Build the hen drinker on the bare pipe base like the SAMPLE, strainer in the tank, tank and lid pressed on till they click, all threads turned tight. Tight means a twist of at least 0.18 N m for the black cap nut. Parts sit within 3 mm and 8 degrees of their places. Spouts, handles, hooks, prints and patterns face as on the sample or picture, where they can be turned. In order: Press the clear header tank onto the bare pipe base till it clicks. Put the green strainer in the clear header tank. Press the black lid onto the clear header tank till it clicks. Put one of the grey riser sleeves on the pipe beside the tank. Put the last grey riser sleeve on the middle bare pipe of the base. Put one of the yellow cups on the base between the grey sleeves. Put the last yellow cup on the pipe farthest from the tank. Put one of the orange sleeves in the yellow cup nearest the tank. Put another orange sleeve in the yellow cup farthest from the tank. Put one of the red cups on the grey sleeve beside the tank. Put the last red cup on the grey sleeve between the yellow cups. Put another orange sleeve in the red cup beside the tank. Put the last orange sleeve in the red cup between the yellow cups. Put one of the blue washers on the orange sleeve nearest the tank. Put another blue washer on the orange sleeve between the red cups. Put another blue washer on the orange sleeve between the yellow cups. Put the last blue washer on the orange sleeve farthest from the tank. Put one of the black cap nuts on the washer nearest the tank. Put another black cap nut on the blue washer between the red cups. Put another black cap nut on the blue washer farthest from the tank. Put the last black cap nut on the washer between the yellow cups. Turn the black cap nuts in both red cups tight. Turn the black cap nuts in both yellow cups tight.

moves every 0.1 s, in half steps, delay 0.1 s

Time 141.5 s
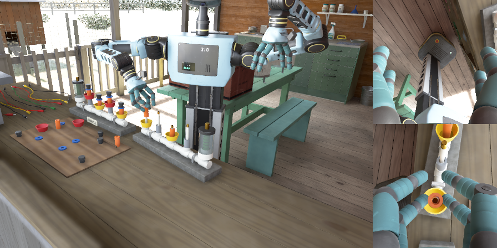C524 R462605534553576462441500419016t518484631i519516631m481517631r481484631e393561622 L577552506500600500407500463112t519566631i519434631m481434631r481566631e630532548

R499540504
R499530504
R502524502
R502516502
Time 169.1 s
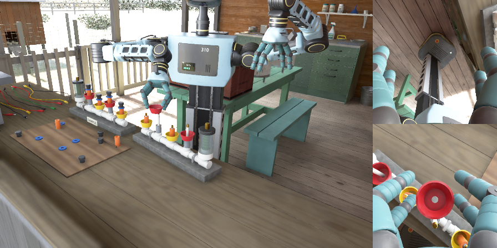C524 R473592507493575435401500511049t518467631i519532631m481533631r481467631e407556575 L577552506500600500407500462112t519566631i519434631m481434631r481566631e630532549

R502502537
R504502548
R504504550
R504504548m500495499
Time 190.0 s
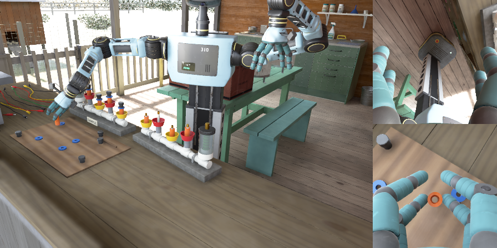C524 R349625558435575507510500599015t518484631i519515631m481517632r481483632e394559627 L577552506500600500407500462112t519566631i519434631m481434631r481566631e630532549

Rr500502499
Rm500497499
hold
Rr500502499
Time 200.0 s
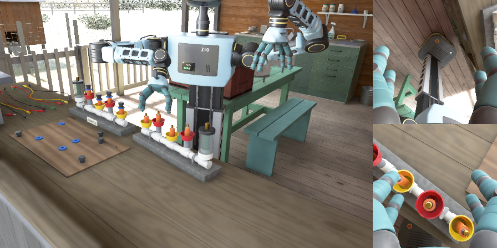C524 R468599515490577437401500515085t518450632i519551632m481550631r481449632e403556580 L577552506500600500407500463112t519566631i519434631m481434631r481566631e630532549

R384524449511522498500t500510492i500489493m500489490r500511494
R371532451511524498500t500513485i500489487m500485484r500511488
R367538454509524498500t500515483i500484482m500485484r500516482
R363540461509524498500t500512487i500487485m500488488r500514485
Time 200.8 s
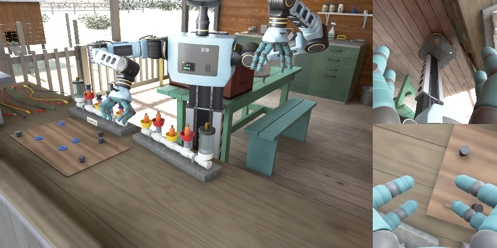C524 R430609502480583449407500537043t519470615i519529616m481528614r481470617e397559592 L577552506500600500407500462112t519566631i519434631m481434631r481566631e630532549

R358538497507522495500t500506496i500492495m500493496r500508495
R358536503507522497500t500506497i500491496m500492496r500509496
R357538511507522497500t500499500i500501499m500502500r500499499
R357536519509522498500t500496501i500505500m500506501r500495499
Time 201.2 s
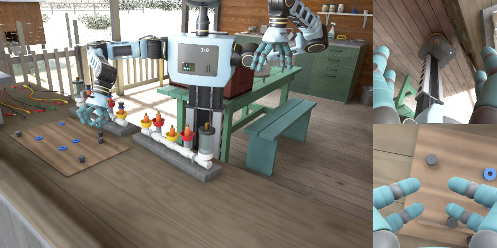C524 R408615501476586455412500548027t519477610i519521611m481520610r481479612e395560597 L577552506500600500407500463112t519566631i519434631m481434631r481566631e630532549

R360536526509522496500r500494500
R360536532507522495500
R364536537507522495500
R364536545507522495500
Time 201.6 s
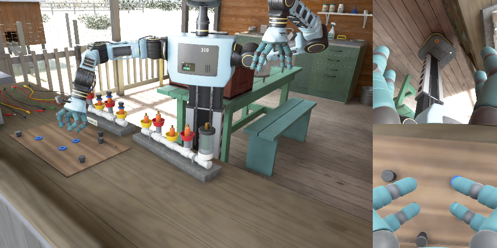C524 R385621504474589463418500558037t519473612i519527611m481527612r481473612e395561600 L577552506500600500407500463112t519566631i519434631m481434631r481566631e630532549

R367534550507522495500e499502506
R370536557507522495500
R371536561505520495500
R374536568505520495500
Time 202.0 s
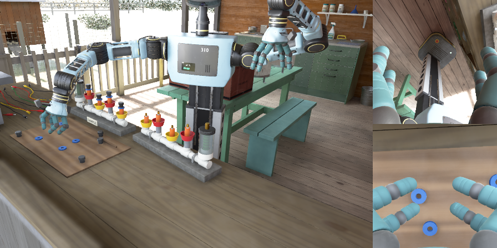C524 R364628511473591470426500567038t519473612i519527611m481527612r481473612e394562602 L577552506500600500407500462112t519566631i519434631m481434631r481566631e630532549

R379534571505520495500
R394530566505520495500
R412526559505516495500
R435518546505512497500
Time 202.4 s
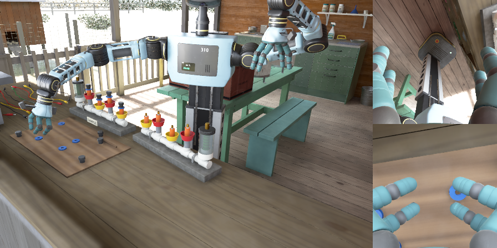C524 R343634523474593476434501575038t519473612i519527611m481527612r481473612e395564601 L577552506500600500407500462112t519566631i519434631m481434631r481566631e630532549

R457512532502508498500
R476506519502506500500
hold
hold
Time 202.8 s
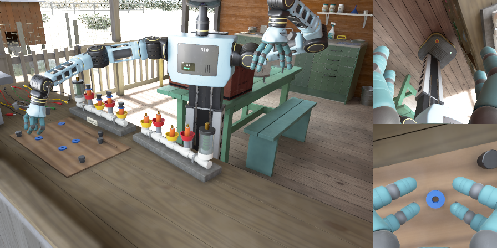C524 R337636527474594478437500578038t519473612i519527611m481527612r481473612e395566600 L577552506500600500407500462112t519566631i519434631m481434631r481566631e630532549

hold
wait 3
R504498501
R506496501
hold
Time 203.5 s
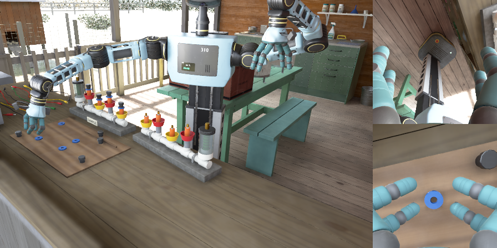C524 R337636527473594479437500578038t519473612i519527611m481527612r481473612e395566600 L577552506500600500407500463112t519566631i519434631m481434631r481566631e630532549

hold
hold
hold
hold
R502500502
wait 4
R502498502
hold
R501498504
hold
hold
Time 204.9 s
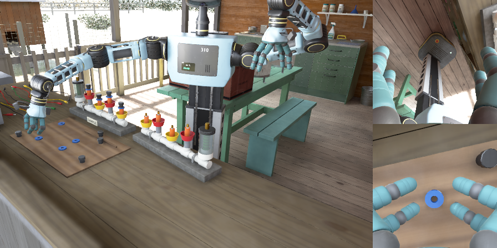C524 R337636527473594479437500578038t519473612i519527611m481527612r481473612e395565600 L577552506500600500407500463112t519566631i519434631m481434631r481566631e630532549

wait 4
R502500502
hold
hold
R502498500
R502500500
R502516500
R502534498
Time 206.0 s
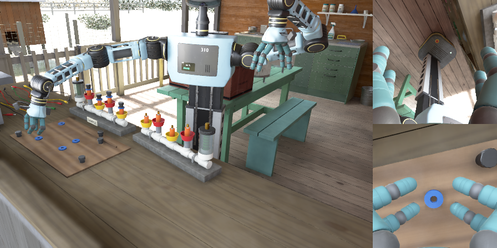C524 R337636527473594479437500578038t519473612i519527611m481527612r481473612e395566600 L577552506500600500407500463112t519566631i519434631m481434631r481566631e630532549

R502542498
R503536496
R502524500
hold
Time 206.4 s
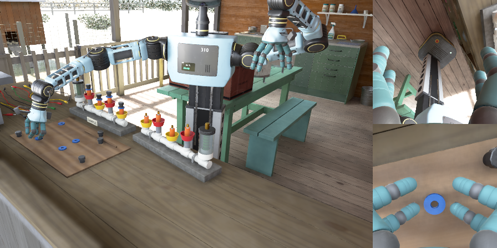C524 R337642527473594479437500578038t519473612i519527611m481527612r481473612e396568598 L577552506500600500407500462112t519566631i519434631m481434631r481566631e630532549

hold
hold
hold
hold
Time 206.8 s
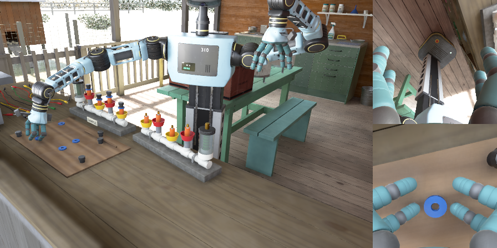C524 R337643526473594479437500578038t519473612i519527611m481527611r481473611e396569597 L577552506500600500407500462112t519566631i519434631m481434631r481566631e630532549

Rt500509498i500491498m500490498r500510498
hold
Rt500508498i500491498m500491498r500509498
Rt500506499i500494499m500494499r500506499
Rt500501498i500498498m500497498r500503498
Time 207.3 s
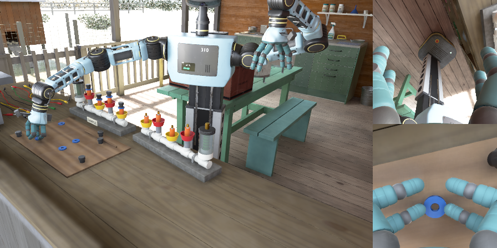C524 R337643526473594479437500578020t519482610i519519610m481519610r481481610e396569597 L577552506500600500407500463112t519566631i519434631m481434631r481566631e630532549

Rt500504498i500495497m500494497r500506497
Rt500503498i500495497m500493496r500506496
Rt500504498i500495497r500507496
Ri500496498m500492496r500508496
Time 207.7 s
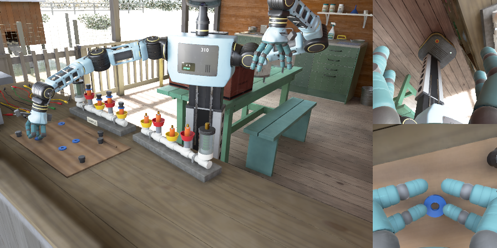C524 R337643527473594479437500578011t519486608i519514607m481518609r481482609e396569597 L577552506500600500407500463112t519566631i519434631m481434631r481566631e630532549

hold
Rt500498503i500503503m500497500r500503500
R502498502t500498503
R502494500t500498502m500496499r500504499
R500490500m500495499r500505499
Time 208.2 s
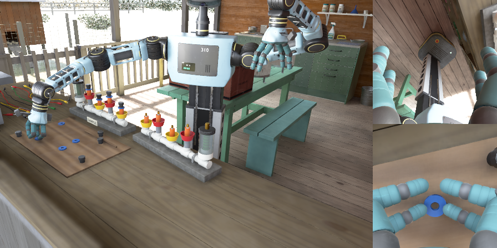C524 R338643527473594479437500578012t519486609i519514609m481518610r481482610e396569597 L577552506500600500407500463112t519566631i519434631m481434631r481566631e630532549

R500482500m500495498r500505498
R502470502m500494497
R502464502r500506497
R502462502m500493496
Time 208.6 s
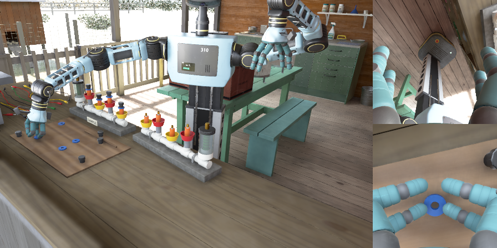C524 R337639526473594479437500578013t519485609i519515609m481518611r481482611e396567598 L577552506500600500407500463112t519566631i519434631m481434631r481566631e630532549

R502470502r500507496
R502480502
Rm500492495r500508495
hold
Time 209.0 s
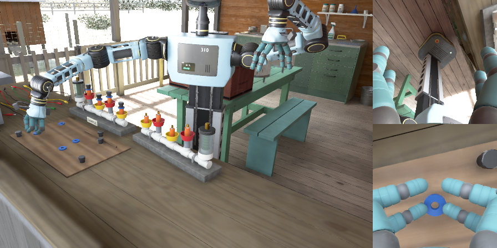C524 R337636527473594479437500578013t519485609i519515609m481518611r481482611e395566600 L577552506500600500407500462112t519566631i519434631m481434631r481566631e630532549

Rm500491494r500509494
hold
Rm500490493r500510493
R508496500500498500500
R522494494500494500500m500489493r500511493
R545488489500488500500m500489492r500511492
R571482482500480500500
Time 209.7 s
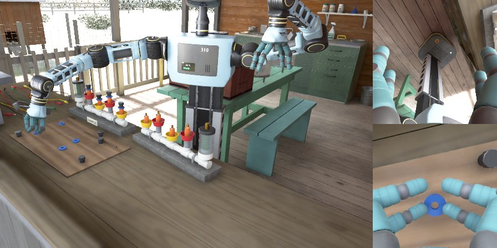C524 R338635526473594478437500577013t519485609i519515609m481518611r481482611e395565600 L577552506500600500407500463112t519566631i519434631m481434631r481566631e630532549

R595476475500474500500m500488491r500512491
R617472467500468500500
R631468462500464498500m500487491r500513491
R639466462500462498500m500487490r500513490e497480516
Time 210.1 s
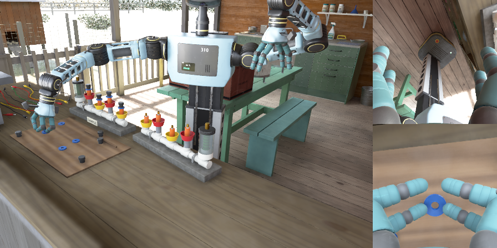C524 R354632522476594475426499567013t519485609i519515609m481518611r481482611e394563606 L577552506500600500407500462112t519566631i519434631m481434631r481566631e630532549

R641466460500462498500
R641466462500462498500m500486489r500514489
R643466462500460498500
R641466462500460498500
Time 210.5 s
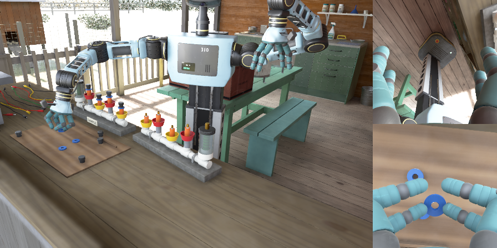C524 R373627516481594471415499553013t519485609i519515609m481518610r481482610e393561607 L577552506500600500407500462112t519566631i519434631m481434631r481566631e630532549

R643464460500460498500m500485488r500515488
R641466460500462498500
R643466460500462498500m500484488r500516488
R641466462500462498500m500484487
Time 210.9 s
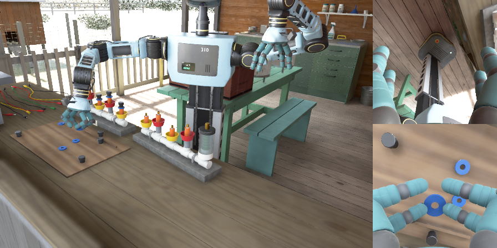C524 R395622510488594468406499534013t519485609i519515609m481518610r481482610e394560603 L577552506500600500407500463112t519566631i519434631m481434631r481566631e630532549

R640466464498462498500r500516487
R640466464498462500500m500483487r500517487e519492437
R640464464498462500500m500483486r500517486e522488435
R640464464500462500500
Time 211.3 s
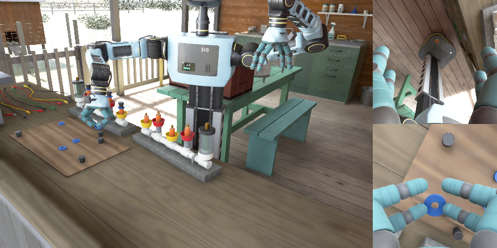C524 R418617504495594466401500514013t519485609i519515609m481518610r481482610e396560595 L577552506500600500407500463112t519566631i519434631m481434631r481566631e630532549

R640466466500462498500m500482485r500518485
R640466466500462498500
R640466466500462498500
R640466466500462498500m500481484r500519484
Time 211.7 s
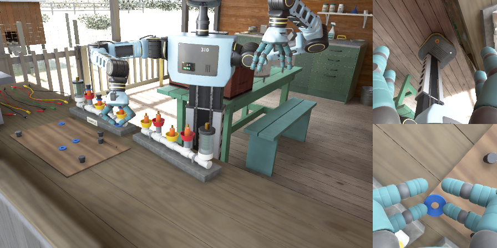C524 R443611497503594466400500491013t519485609i519515609m481518610r481482610e403558580 L577552506500600500407500463112t519566631i519434631m481434631r481566631e630532549

R640466466498462500500
R640466468498462500500m500481483
R640466468498462500500m500480483r500520483
R640464468498462498500
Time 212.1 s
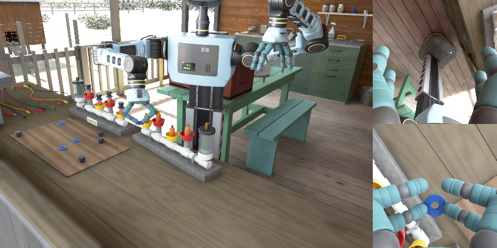C524 R463606492509594467404500473013t519485609i519515609m481518610r481482610e410557571 L577552506500600500407500463112t519566631i519434631m481434631r481566631e630532549

R638466467500462498500m500480482r500520482
R638466467500462498500m500479482r500521482
R640468468498462500500m500479481r500521481
R639470470498460500500
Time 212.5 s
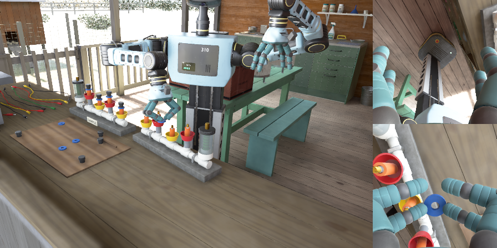C524 R485601487516594471412500453013t519485609i519515609m481518610r481482610e423555559 L577552506500600500407500463112t519566631i519434631m481434631r481566631e630532549

R630478472498464500500
R613486477498468498500m500478480r500522480
R588498482498476498500
R560508488498482498500m500478479r500522479
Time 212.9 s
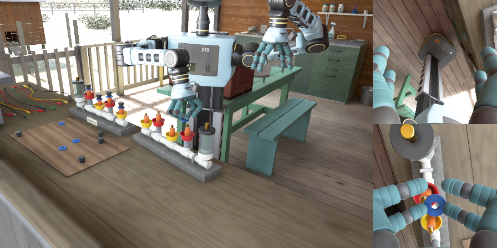C524 R506598482521594474423500436013t519485609i519515609m481518610r481482610e441553551 L577552506500600500407500463112t519566631i519434631m481434631r481566631e630532549

R534512495r500523479
Rm500477478r500523478
hold
hold
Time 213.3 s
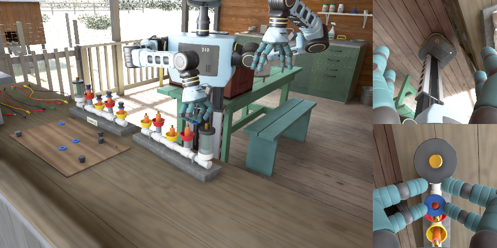C524 R514599480524594476428500431013t519485609i519515609m481518610r481482610e448554549 L577552506500600500407500463112t519566631i519434631m481434631r481566631e630532549

Rm500477477r500524477
Rm500476477
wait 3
R495500505m500475476r500525476
hold
hold
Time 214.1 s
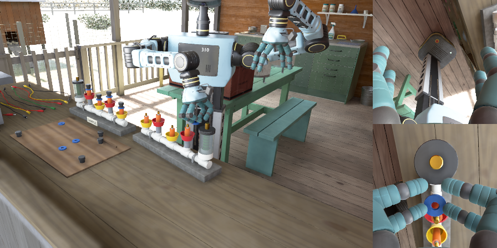C524 R514599480524594476428500431013t519485609i519515609m481518610r481482610e448554549 L577552506500600500407500462112t519566631i519434631m481434631r481566631e630532549

hold
hold
R492498509
R487500514
R477500522
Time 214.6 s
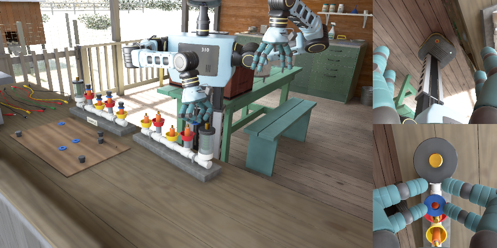C524 R514599481524594476428500430013t519485609i519515609m481518610r481482610e446555549 L577552506500600500407500463112t519566631i519434631m481434631r481566631e630532549

R472502529
R471504531
R473506529
R479508522500500500500
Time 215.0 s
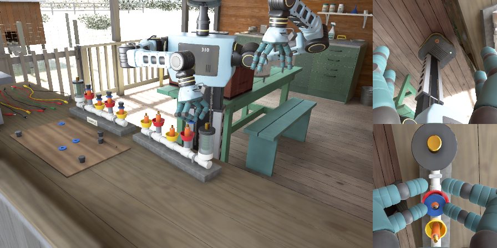C524 R510600484524594475428500431013t519485609i519515609m481518610r481482610e441555550 L577552506500600500407500463112t519566631i519434631m481434631r481566631e630532549

R484510517
R492514511
R494516507
R497518504
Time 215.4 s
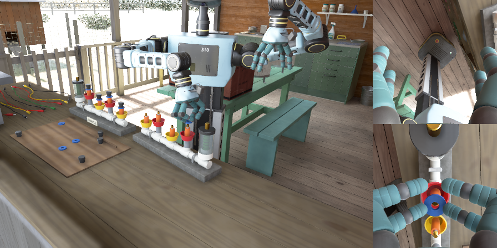C524 R508601486524594475428500431013t519485609i519515609m481518610r481482610e437556552 L577552506500600500407500462112t519566631i519434631m481434631r481566631e630532549

R497520504
R497520504
R499518504
R499514504
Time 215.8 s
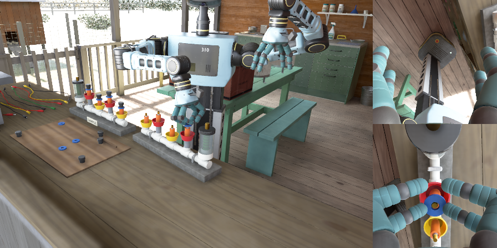C524 R507605487524594475428500431013t519485609i519515609m481518610r481482610e437557552 L577552506500600500407500462112t519566631i519434631m481434631r481566631e630532549

R500510502
hold
hold
hold
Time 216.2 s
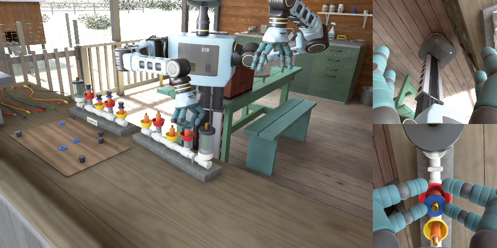C524 R507607486524594475428500431013t519485609i519515609m481518610r481482610e437558552 L577552506500600500407500463112t519566631i519434631m481434631r481566631e630532549

hold
Rt500489501i500511501m500483482r500517482
Rt500488503i500513503m500485485r500515485
Rt500490502i500511502m500486485r500514485
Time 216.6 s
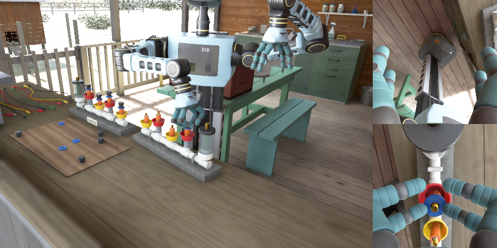C524 R507607486524594475428500431023t519480610i519519610m481518610r481482610e437558552 L577552506500600500407500463112t519566631i519434631m481434631r481566631e630532549

Rm500488487r500512487
Rm500489489r500511489
Rm500490491r500510491
Rm500492493r500509493
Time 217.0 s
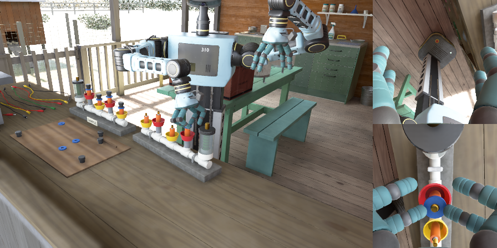C524 R507607486524594475428500431037t519473611i519527611m481518607r481482607e437558552 L577552506500600500407500463112t519566631i519434631m481434631r481566631e630532549

Rm500493495r500507495
Rm500494496r500506496
Rm500496497r500504497
Rm500497499r500503498
Rm500499500r500501500
Rm500501501r500499501
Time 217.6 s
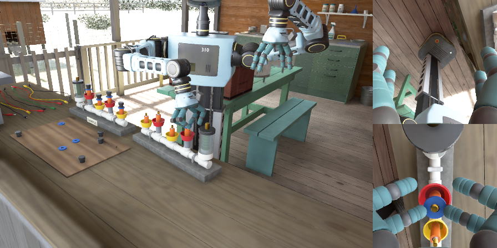C524 R507607486524594475428500431037t519473611i519527611m481518606r481482607e437558552 L577552506500600500407500463112t519566631i519434631m481434631r481566631e630532549

Rm500502502r500498502
Rm500504503r500496503
Rm500507504r500493504
Rm500507503r500493503
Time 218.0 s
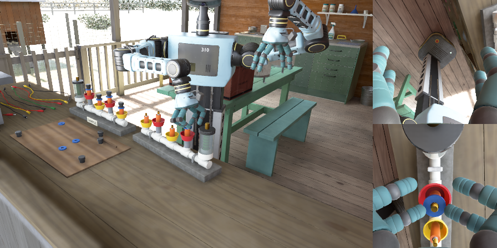C524 R507607486524594475428500431037t519473611i519527611m481520608r481480608e437558552 L577552506500600500407500463112t519566631i519434631m481434631r481566631e630532549

hold
Rm500503501r500497501
hold
R497492504
R493478505r500499500
